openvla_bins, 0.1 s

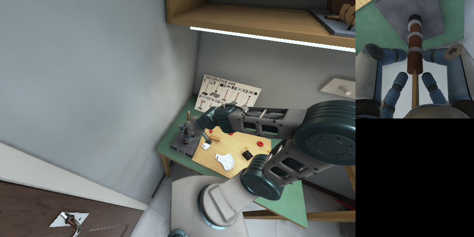R 59 70 704, -29 28 92, -94 -26 -22, 46, tips 0 -32 157, 32 0 157, 0 33 158, -32 0 158. Base. Camera 772, 0 -64 -77

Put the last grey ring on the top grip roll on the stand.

133 127 119 128 128 128 73 128 128 128 128 128 128 128 127 128 128 128 128 128 128 128
